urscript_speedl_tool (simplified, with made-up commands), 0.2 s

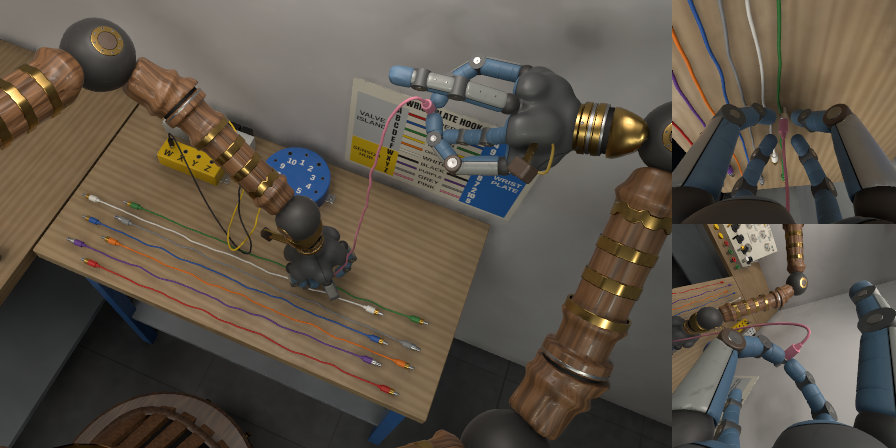R 148 593 469, -86 34 37, 23 -40 89, 7, tips 0 -13 162, 116 0 177, 0 14 163, -117 0 177. L 33 1201 480, 21 98 -1, -35 9 93, 35, tips 0 27 179, 28 0 179, 0 -28 179, -28 0 179. Base. Camera 1243, 4 89 45, 100 -5 0

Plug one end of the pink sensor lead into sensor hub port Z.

right: speedl(in_tool([0.001, 0.001, 0.002, 0.00, 0.00, 0.00]), a=5)
right: rq_move(255)
right: set_thumb([0.000, 0.000, 0.000])
right: set_index([0.000, 0.000, 0.000])
right: set_middle([0.000, 0.000, 0.000])
right: set_ring([0.000, 0.000, 0.000])
left: speedl(in_tool([0.003, 0.003, 0.008, 0.00, 0.00, 0.00]), a=5)
left: rq_move(229)
left: set_thumb([0.000, -0.022, -0.010])
left: set_index([-0.036, 0.000, -0.010])
left: set_middle([0.000, 0.031, -0.010])
left: set_ring([0.036, 0.000, -0.010])
set_base([0.000, 0.000, 0.00])
